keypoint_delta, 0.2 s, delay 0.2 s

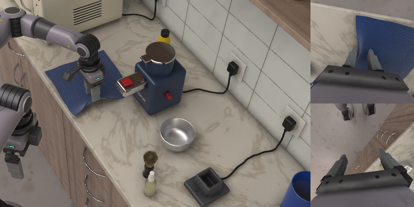R -232 987 650, 0 100 0, 19 0 98, 94. L -108 1233 1081, 7 100 -7, -53 9 84, 34. Camera 1277, 7 76 65, 100 -9 0

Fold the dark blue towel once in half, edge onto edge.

R500500500 L480456526495500508500501500
